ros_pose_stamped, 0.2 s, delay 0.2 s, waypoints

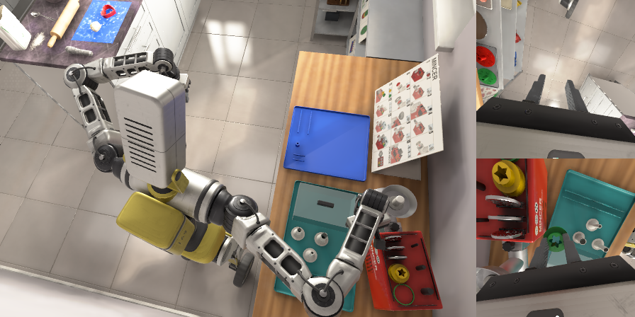R 182 -574 1066, -19 -17 -97, -68 73 0, 29. L 389 204 1125, 0 0 -100, -27 96 0, 40. Base. Camera -113 -379 2076, 34 25 -90, 43 -90 -9
right_pose: {position: {x: 0.1822, y: -0.5738, z: 1.0661}, orientation: {x: 0.363, y: -0.923, z: 0.048, w: 0.119}}
right_gripper: {position: 0.0286}
left_pose: {position: {x: 0.3887, y: 0.2045, z: 1.1253}, orientation: {x: 0.137, y: -0.991, z: 0.001, w: 0.000}}
left_gripper: {position: 0.0402}
base: {forward: 0.0000, left: 0.0000, turn_left: 0.000}

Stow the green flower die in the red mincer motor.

right_pose: {position: {x: 0.1550, y: -0.6157, z: 1.1426}, orientation: {x: 0.365, y: -0.923, z: 0.044, w: 0.112}}
right_gripper: {position: 0.0192}
left_pose: {position: {x: 0.3887, y: 0.2045, z: 1.1254}, orientation: {x: 0.137, y: -0.991, z: 0.000, w: -0.001}}
base: {forward: -0.0001, left: 0.0000, turn_left: 0.000}
